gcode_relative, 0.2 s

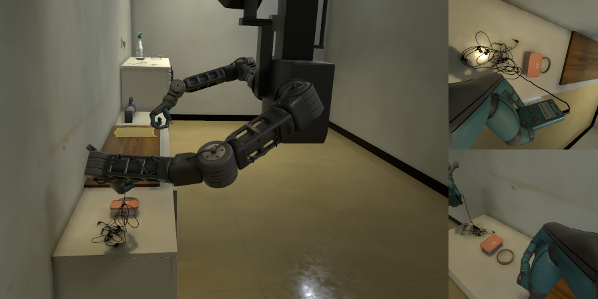R 452 -385 276, -12 42 -90, 96 29 0, 0, tips 17 41 104, 19 51 106, 7 45 65, -10 42 57. L 540 62 235, -67 -74 0, -29 26 92, 25, tips 15 -20 124, 14 -75 125, 6 -45 63, -10 -43 55. Base. Camera 452 1412 715, -15 -95 -28, -99 15 4

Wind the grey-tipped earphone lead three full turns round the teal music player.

T1 G91 G1 X0.0 Y0.0 Z0.0 A0.0 B0.0 C0.0 S0.1
T1 M100 (thumb) -1.6 -9.6 6.1
T1 M100 (index) -2.2 9.0 6.1
T1 M100 (middle) 0.0 0.6 -1.1
T2 G91 G1 X-0.2 Y-0.4 Z42.8 A-8.0 B1.7 C3.3 S9.7
